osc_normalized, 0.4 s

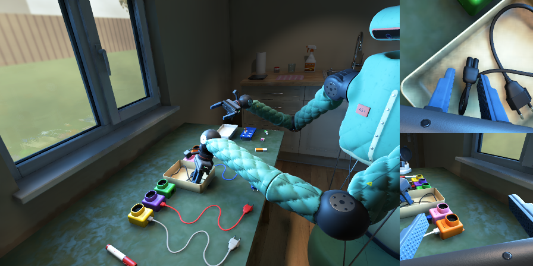R 652 -491 203, 94 34 -7, 34 -89 31, 110. L 879 -137 23, 41 -1 -91, -2 -100 0, 32. Camera 979 651 603, -16 -90 -40, -97 22 -9

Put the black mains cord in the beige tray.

[0.000, 0.000, 0.000, 0.000, 0.000, 0.000, -1.00, 0.000, -0.003, 0.051, 0.000, 0.000, 0.000, 0.42]
